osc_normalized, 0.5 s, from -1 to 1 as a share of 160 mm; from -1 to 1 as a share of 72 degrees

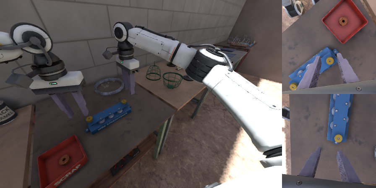R 565 -107 1017, 0 0 -100, 95 30 0, 44. L 473 126 1017, 0 0 -100, 14 99 0, 44. Base. Camera 152 -28 1308, 75 -26 -61, -33 -94 0

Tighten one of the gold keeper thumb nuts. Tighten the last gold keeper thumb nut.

done
